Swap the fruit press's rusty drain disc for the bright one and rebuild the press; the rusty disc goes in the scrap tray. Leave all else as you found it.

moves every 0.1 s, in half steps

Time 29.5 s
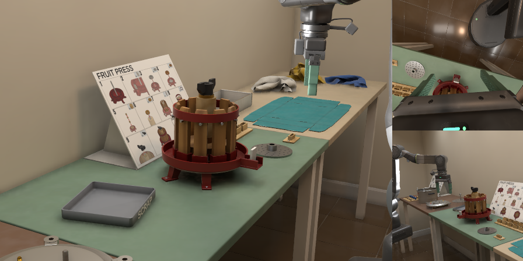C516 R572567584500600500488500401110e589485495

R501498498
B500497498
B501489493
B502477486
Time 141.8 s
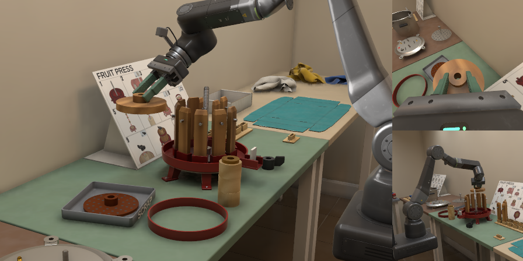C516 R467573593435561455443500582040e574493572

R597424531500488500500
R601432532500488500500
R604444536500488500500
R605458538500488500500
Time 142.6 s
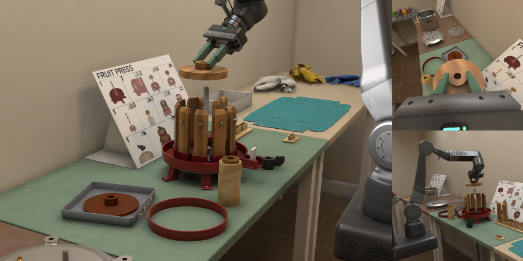C516 R506557608442561446432500573040e595485571

R511526504
R503520499
R503508499
hold
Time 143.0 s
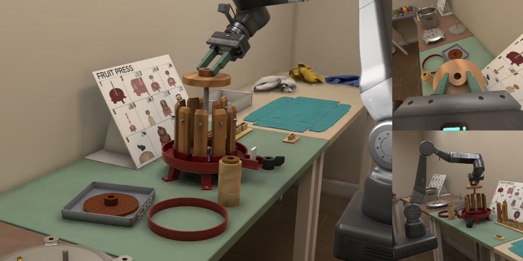C516 R507561608443561446431500572040e594486573

hold
hold
R501500498
R499500496
hold
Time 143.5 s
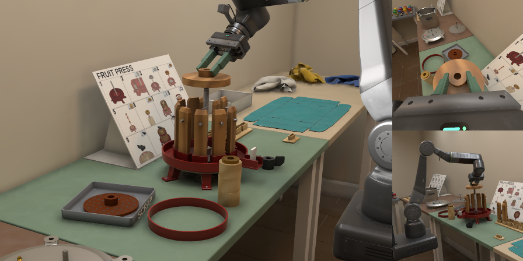C516 R507561608443561446431500572040e594486573

hold
hold
R504504501
R504512501
R504518501
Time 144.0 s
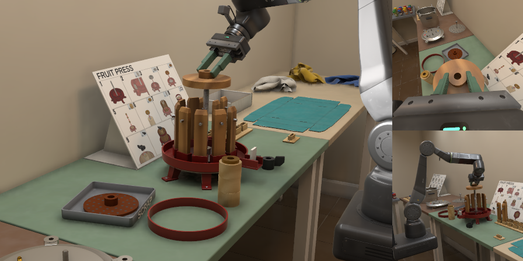C516 R507563608443561446431500572040e594486573

R503518499
R503522499
R501528496
R501542498
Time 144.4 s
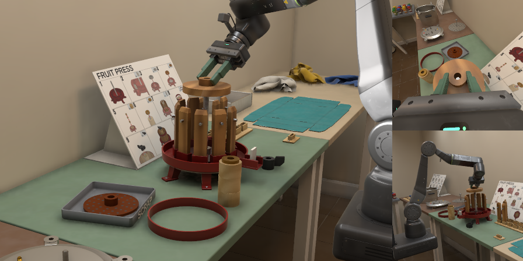C516 R507568609443561446431500572040e592487575

R501556498
R503570499
R503576499
R503582499
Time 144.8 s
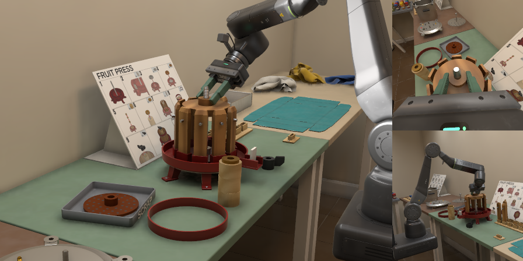C516 R507583609443561446431500572040e587490580

R501580498
R503576499
R503568499
R503552499
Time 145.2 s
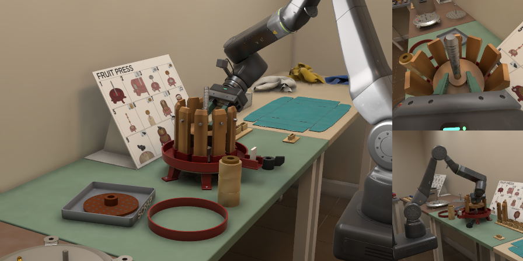C516 R507600609443561446431500572040e580496588

R501534498
R501522498
R501516496500500500518
hold
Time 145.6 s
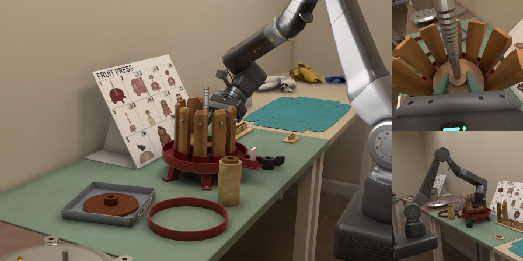C516 R507606609443561446431500572040e577498591

R501502498
hold
hold
R503498499
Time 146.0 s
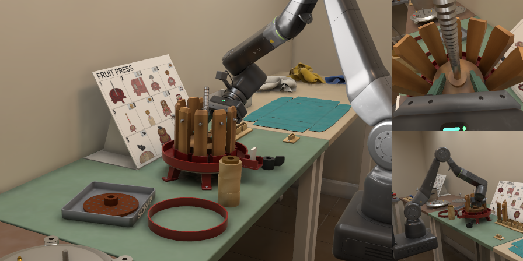C516 R507607609443561446431500572058e577498591

hold
hold
hold
R507476505
R514454509500500500512
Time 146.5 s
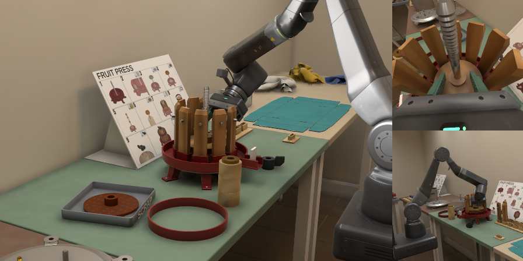C516 R508603609443561446431500572058e578498590

R525444520
R535448527500502500500
R553464536500508500500
R571484534500514500500
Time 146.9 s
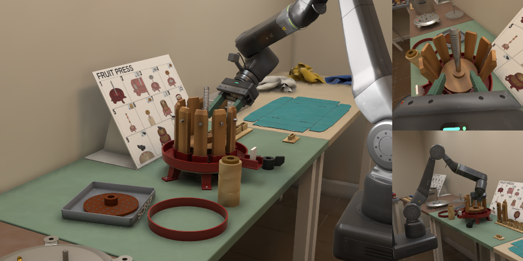C516 R517594616441561448434500575058e586493588

R576496506500516500500
R575502468500516500500
R570504430500516500500
R566506405500516500500
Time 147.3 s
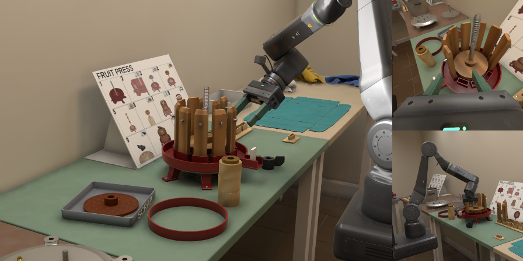C516 R533595608434561456444500583070e596488581

R564508393501516498500
R560510392501516498500
R547518389500518500500
R528528387500518500500
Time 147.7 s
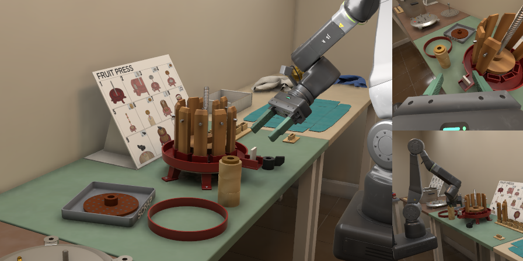C516 R544598584429561465456500590070e608482564

R497542390500520500500
R470552402500520500500
R448556420498518499500
R438556437498514499500
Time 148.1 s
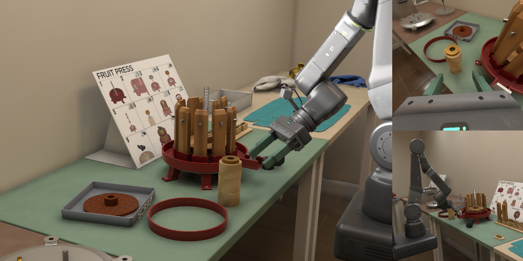C516 R538609564425561476469500595070e604482561

R440552459500510500500
R453544477500506500500
R466534488
R475526493
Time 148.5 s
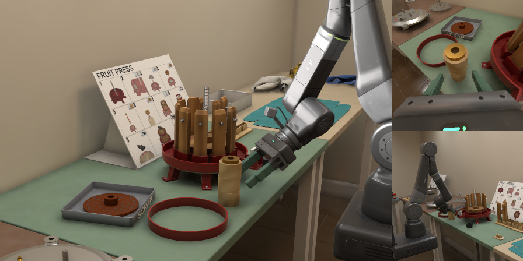C516 R529618559424562479473500596070e586488570

R484516496
R492508499
hold
hold
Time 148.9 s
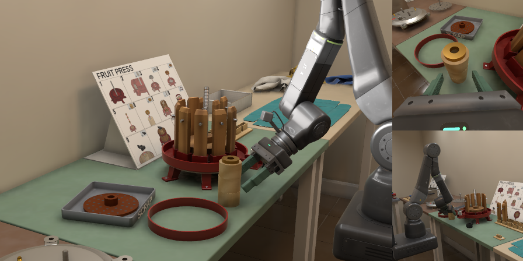C516 R527620559424562479473500596070e581490573

hold
R492512497
R485524495
R479530494
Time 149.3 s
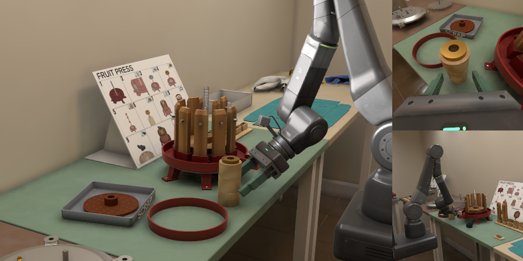C516 R525624558424562479473500596070e577493575

R479528494
R481526493
R485520495
R491512497
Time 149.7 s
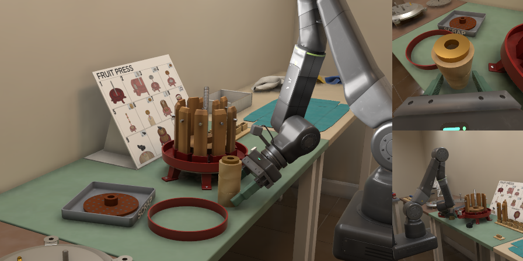C516 R521629557424562479473500596070e567498579

hold
hold
R503498499500500500460
R503498499500500500460
R502500501500500500460
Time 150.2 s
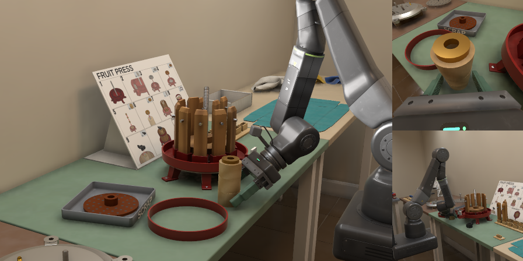C516 R521629557424562479473500596070e567499579

R500500500
R500498500500500500460
R501498498500500500460
R503498499500500500490
R503498499500500500490
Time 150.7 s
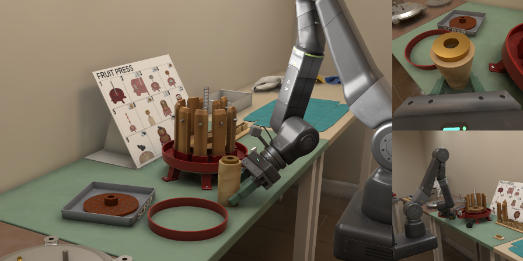C516 R520629557424562479473500596050e567499579

R502498501499500502490
hold
hold
R501498498
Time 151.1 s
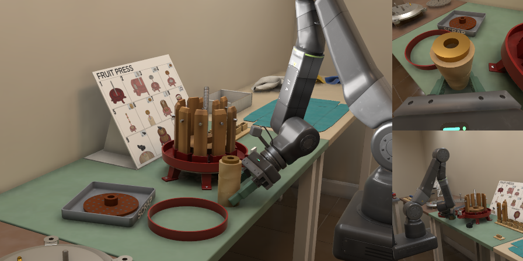C516 R521629557424561478473500596050e566499580

hold
hold
hold
R502480501
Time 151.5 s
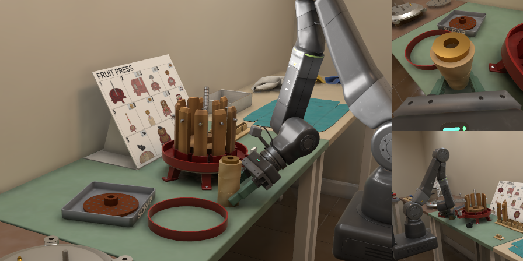C516 R520629557424561478473500596050e566499580

R503458499
R503440499
R503432499
R502428501
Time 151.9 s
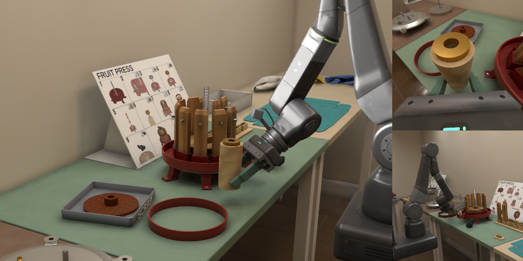C516 R521616557424561478473500596049e581489569

R500428500
R498428506500498500500
R497428514500494500500
R491424531500490500500
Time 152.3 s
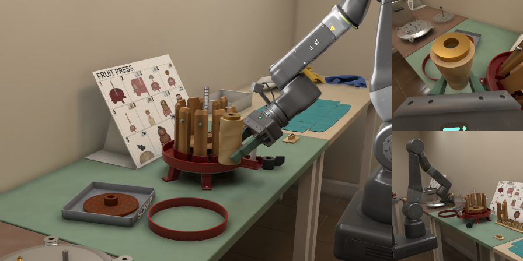C516 R520601559425561476469500595049e602482555

R486418544500484500500
R481416557500482500500
R481418563500480500500
R481424570500480500500
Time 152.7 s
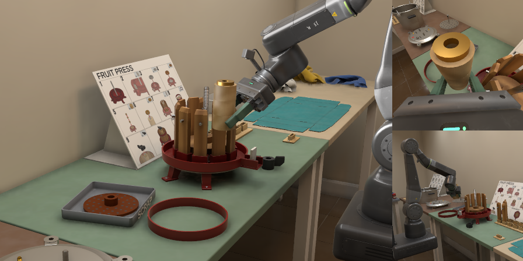C516 R516583572429561465456500590049e611480552

R482428574500480500500
R480434578500478500500
R479438582500478500500
R478444585500480500500
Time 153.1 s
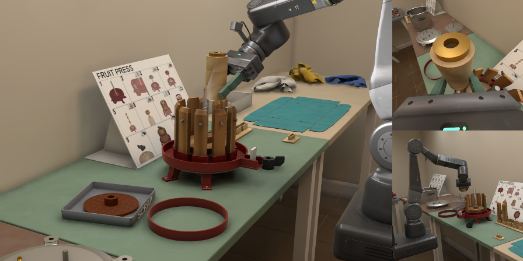C516 R512569589436562454442500582049e606481558

R478450584499482502500
R482458574499484502500
R486466563500486500500
R490482545502488501500
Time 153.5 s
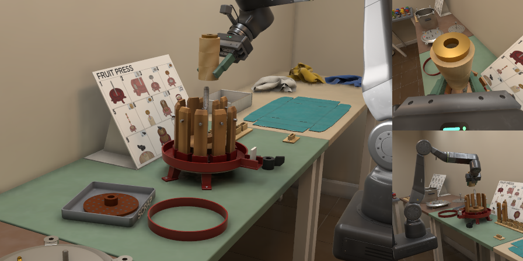C516 R508561605442562447433500574049e597484569

R493500531501492503500
R496514516499496502500
R500520506
R500516500
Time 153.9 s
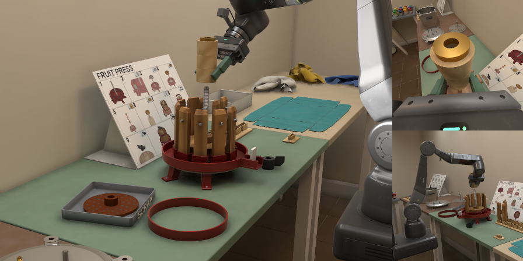C516 R507564608443561445431500572049e593486574

R501506498
hold
hold
R503506497
R505514498
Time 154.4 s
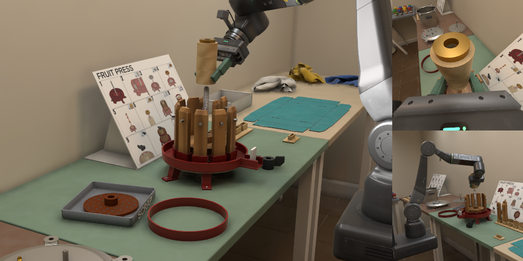C516 R507566608443561445431500572049e593487574

R504520499
R502520501
R503526499
R503532499
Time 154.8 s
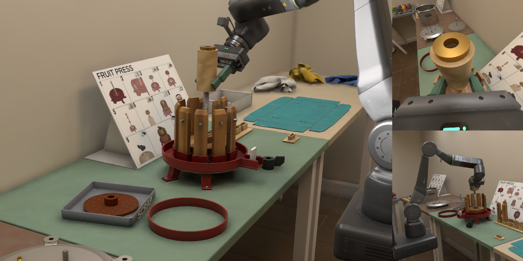C516 R507571608443561445431500572049e591488576

R501540498
R501544498
R501548496
R503548499
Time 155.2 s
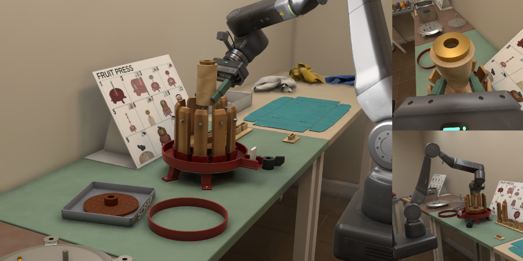C516 R507581608443561445431500572049e588490579

R503546499
R503546499
R503548499
R503548499
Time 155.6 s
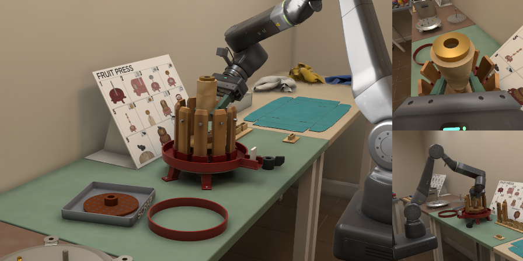C516 R507592608443561445431500572049e583493584

R501542498
R501536496
R501528498
R503518499500500500520
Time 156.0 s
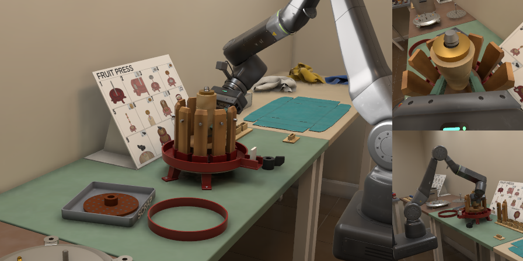C516 R507600608443561445431500572049e580496588

R503508499
hold
hold
hold
hold
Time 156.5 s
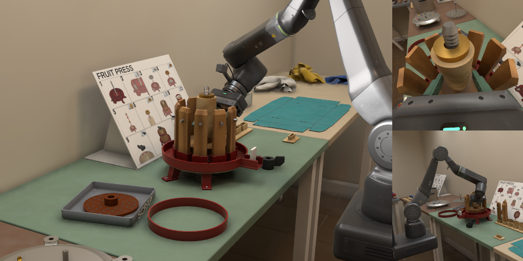C516 R507601608443561445431500572069e579496588

R512480509
R523460519501498498500
R531450531503488497500
R531452537509476493470
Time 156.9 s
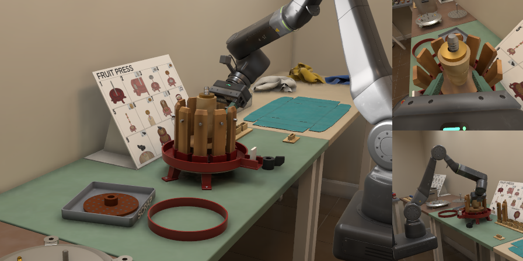C516 R511595612446562444428500570069e583495588

R528466540517456487500
R525480543525440484500
R521488548529432485500
R520486550532430488500
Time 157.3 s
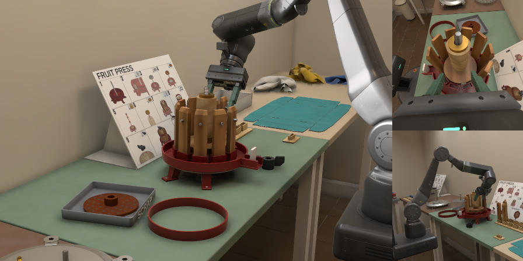C516 R516589622476576440407500537053e577498590

R520486550534428493500
R518486551536428496500
R516486555534430500500
R514484556534430506500
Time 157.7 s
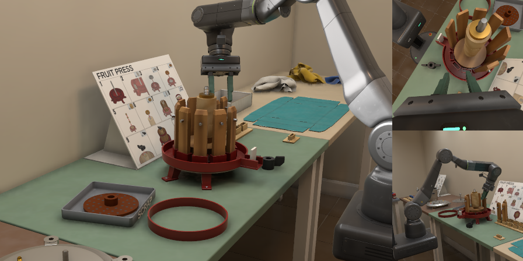C516 R520586634506590457401500485039e571501590

R511484557533428510500
R509484557533428514500
R507484558529430519500
R506482555526430522500
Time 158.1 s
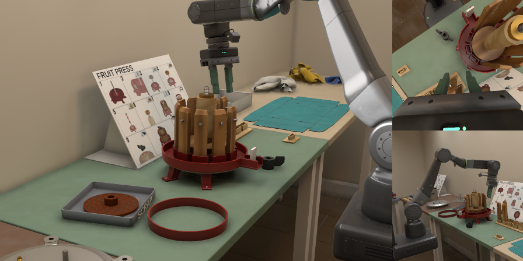C516 R522583647511598484422499437039e572499587

R501486556522436521500
R495492554518448519500
R488510551510468512500
R484524543504486506500
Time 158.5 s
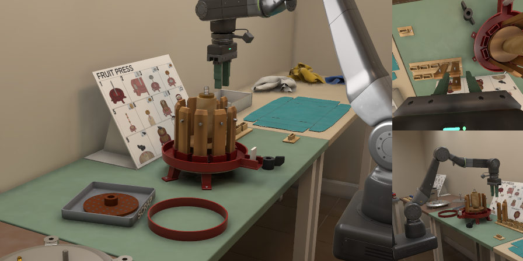C516 R521582659501600499451500413039e574499588

R487534525
R495532507
R501518498
R503508497
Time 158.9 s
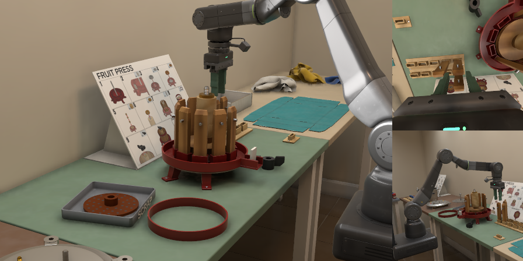C516 R519588663500600500453500412039e571502592

hold
hold
hold
R501514496
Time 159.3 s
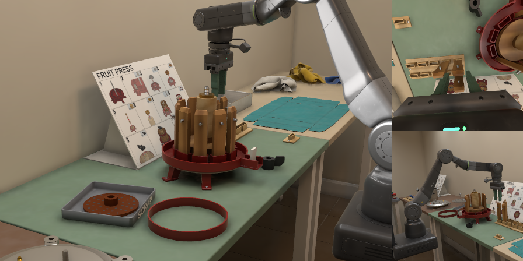C516 R519589662500600500453500412039e572502592

R502530494
R501538496
R501538496
R501534498
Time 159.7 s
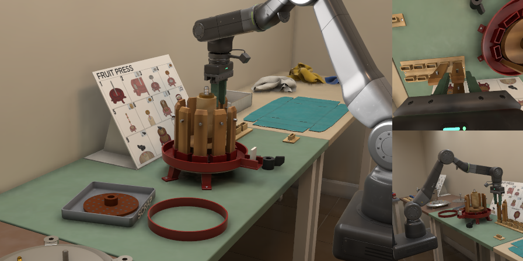C516 R519598662501600500453500412039e570503593

R501526498
R503514499
hold
hold
R501498498502500501460
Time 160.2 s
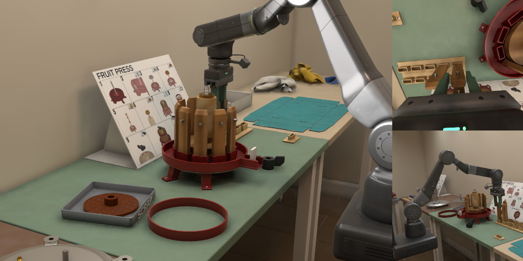C516 R519600662500600500453500412039e569504594

hold
hold
R501500496
hold
